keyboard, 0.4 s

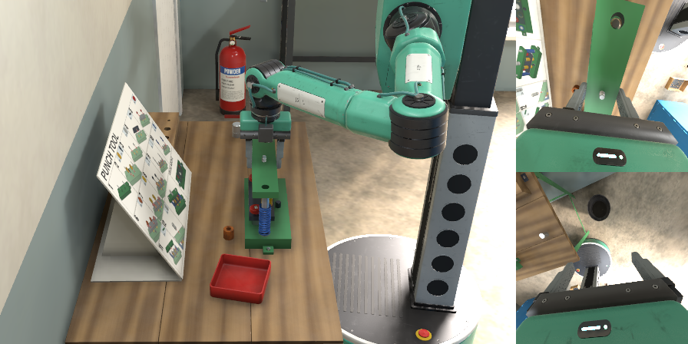R 35 626 2006, 0 100 0, 14 0 99, 110. L 29 809 1327, 0 100 1, 100 0 2, 56. Base. Camera 962, 1 53 85, 100 -2 0

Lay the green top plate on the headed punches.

L> d1 f27 x10
